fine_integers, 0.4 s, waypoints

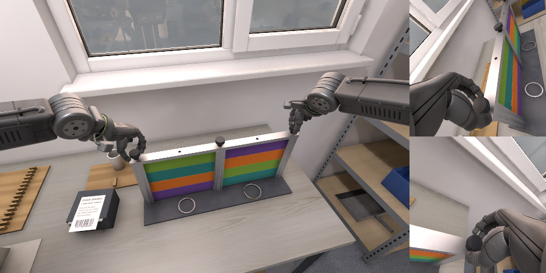R 633 -298 263, -1 0 -100, 98 -22 -1, 30, tips 11 18 104, 20 61 105, 5 59 105, -9 35 47, -18 35 43. L 526 191 262, -1 2 -100, -82 57 2, 30, tips 15 -18 105, 21 -60 105, 5 -60 105, -8 -34 48, -18 -34 43. Base. Head -1 41. Camera 138 -1 665, 75 -1 -66, -2 -100 0
63318,-29844,26318,-24462,-19568,107,2952,1141,1795,10444,1973,6103,10523,460,5912,10530,-871,3514,4743,-1821,3492,4322,52605,19058,26162,14488,-27819,-310,2954,1492,-1811,10469,2054,-6010,10524,486,-6040,10509,-837,-3414,4818,-1847,-3439,4338,0,0,0,-174,7224

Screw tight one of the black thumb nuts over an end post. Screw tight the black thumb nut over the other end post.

63408,-29975,26319,-13121,-28487,57,3237,1238,1654,10444,1973,6147,10517,461,6163,10533,-820,3362,5106,-1773,3292,4679,52854,18935,26384,25461,-18450,-57,3176,1344,-1669,10468,2049,-6117,10521,483,-6102,10503,-837,-3464,5118,-1797,-3339,4638,0,0,0,-177,7224
